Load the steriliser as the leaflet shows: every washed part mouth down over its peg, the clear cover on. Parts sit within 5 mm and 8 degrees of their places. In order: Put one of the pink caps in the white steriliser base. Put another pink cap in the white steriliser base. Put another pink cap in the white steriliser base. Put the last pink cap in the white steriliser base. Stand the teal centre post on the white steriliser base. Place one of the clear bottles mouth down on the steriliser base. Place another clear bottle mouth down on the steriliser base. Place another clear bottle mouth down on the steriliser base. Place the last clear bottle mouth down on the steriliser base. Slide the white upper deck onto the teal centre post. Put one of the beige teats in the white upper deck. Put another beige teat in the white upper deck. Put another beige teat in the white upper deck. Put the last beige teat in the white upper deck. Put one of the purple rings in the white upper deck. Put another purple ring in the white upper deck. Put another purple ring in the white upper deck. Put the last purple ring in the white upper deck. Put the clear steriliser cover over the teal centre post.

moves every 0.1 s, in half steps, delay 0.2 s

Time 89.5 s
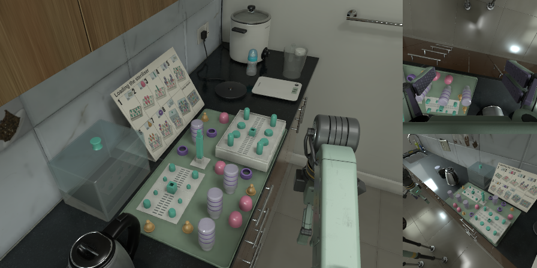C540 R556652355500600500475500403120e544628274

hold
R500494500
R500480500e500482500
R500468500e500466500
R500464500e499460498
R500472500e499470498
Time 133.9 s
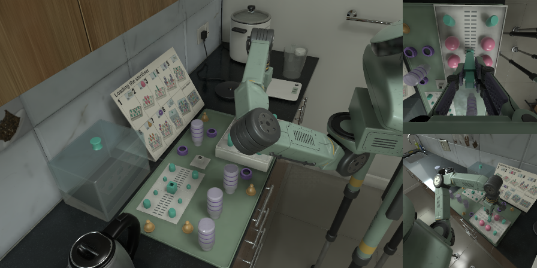C540 R546663484500600500590500457019e530623398

R500512500
R500510500
R500510500
R498512501
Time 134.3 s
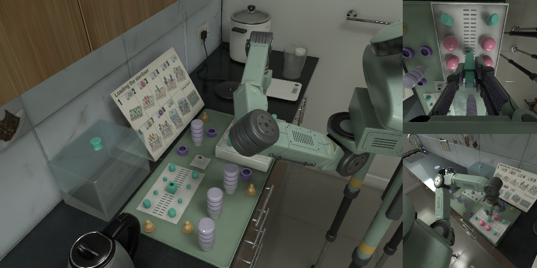C540 R546666484501600499590499456019e529624397

R500512500
R501512502
R501510502
R500508500
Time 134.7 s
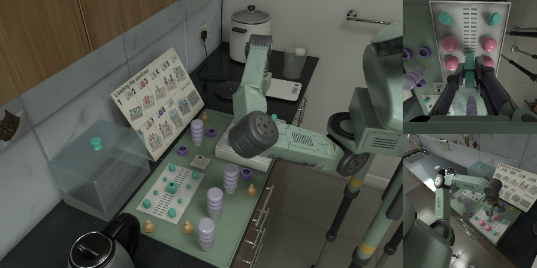C540 R546668484501600499590499457019e529625397

hold
hold
R500500500
hold
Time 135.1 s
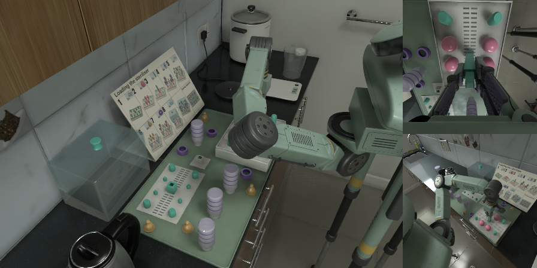C540 R546669484501600499590499456019e529625397

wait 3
R500500500500500500540
R500500500500500500540
R500500500500500500540
R500500500500500500540
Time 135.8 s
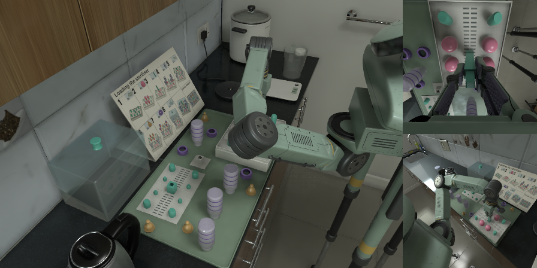C540 R546669484501600499590499456026e529625397

R500500500500500500536
hold
hold
hold
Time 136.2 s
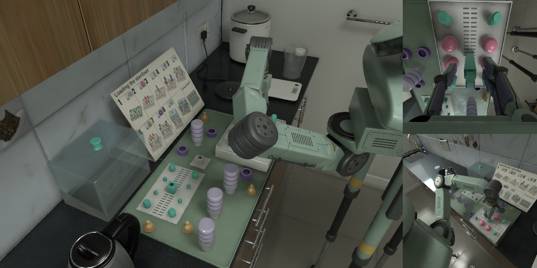C540 R546669484501600499590499456059e529625397

hold
hold
R500490500
R500470500
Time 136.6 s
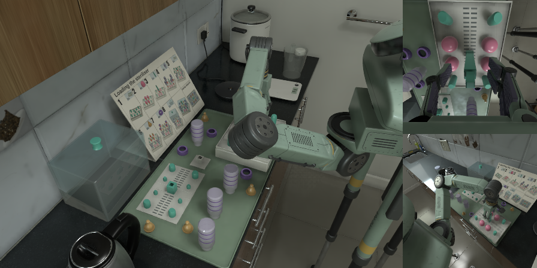C540 R546669484501600499590499456070e529625397

R496446500501500502500
R489422501
R476420502500502500500
R456442503
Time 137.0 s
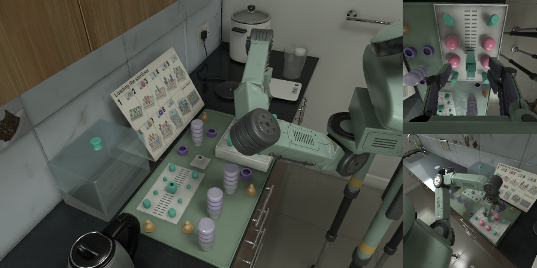C540 R544655484500600500590500456070e531621398

R434474504500502500500
R416510504
R404534504500502500500
R402546503500504500500
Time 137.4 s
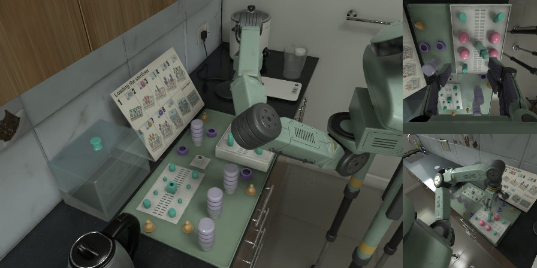C540 R531651485500600500589500455070e530622400

R400554504499504503500
R403556505499504503500
R405558506
R412558505501502502500
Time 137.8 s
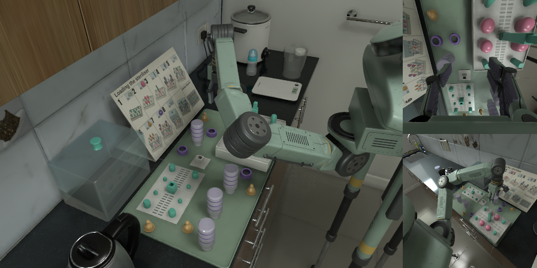C540 R507663486501600500588499452070e525631402

R422556503
R446546502
R471530502
R488514502
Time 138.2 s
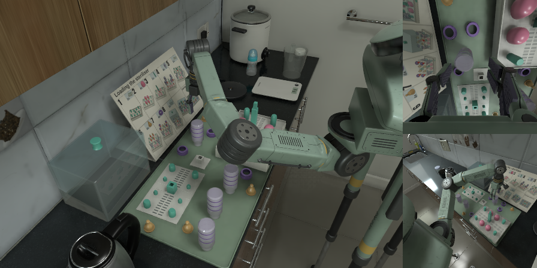C540 R493674486501600500588499452070e521637404

R496504502501502502500
hold
hold
R500514500
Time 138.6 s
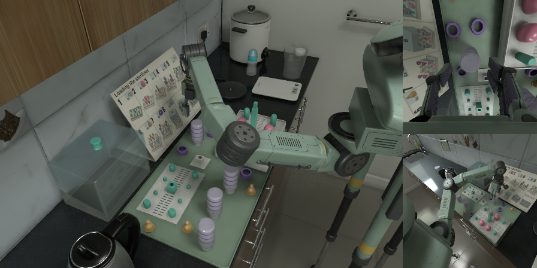C540 R492675487500600500587500451070e521638404

R500528500
R500542500
R501546502
R500538500
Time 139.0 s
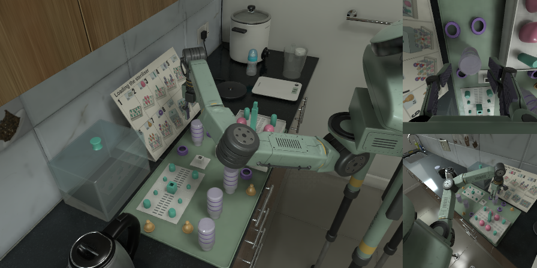C540 R492680487500600500587500451070e520641403

R500526500
R502514499
hold
hold
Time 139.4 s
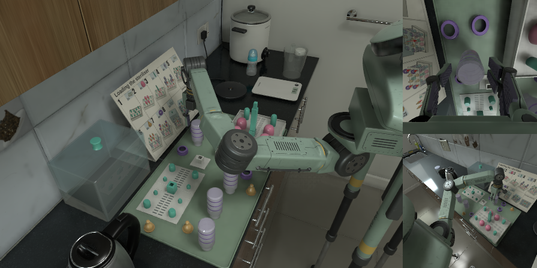C540 R493686487500600500587500451070e520644402

hold
R498500501500500500470
hold
hold
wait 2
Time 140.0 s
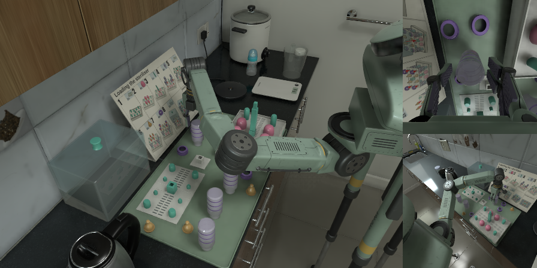C540 R492686487500600500587500451058e520644402

hold
hold
hold
R500490500
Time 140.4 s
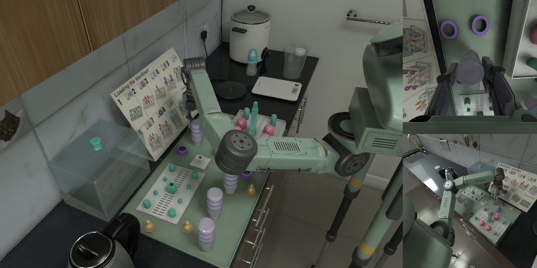C540 R492686487500600500587500451045e520644402

R502470499
R505442502
R509418504
R521408509
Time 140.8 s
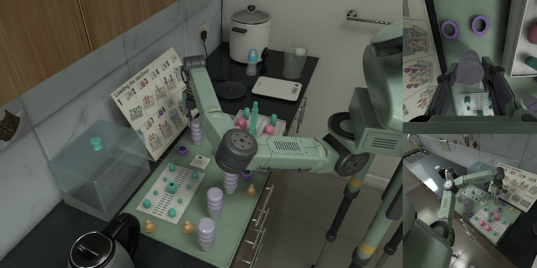C540 R493680487500600501587500451044e520641403

R536408517
R556424524
R572446532
R586466538
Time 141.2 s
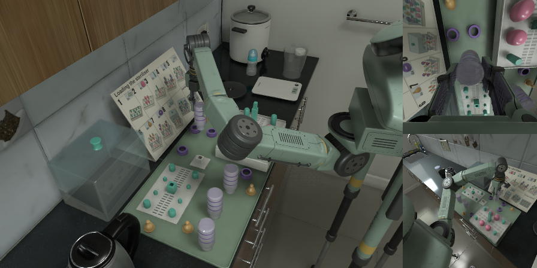C540 R499663489500600501587500451044e523631408

R595484537
R598496534
R598500527
R603502519
